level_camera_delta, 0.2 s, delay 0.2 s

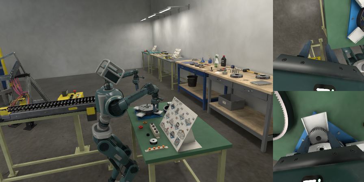R 145 752 1754, -1 100 1, -57 0 -82, 55. L -39 621 2118, 2 100 0, -22 0 -97, 47. Base. Camera 819, -2 29 96, 100 8 0

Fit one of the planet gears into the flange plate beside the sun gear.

R499503499500500500512 L500500500 B500500500
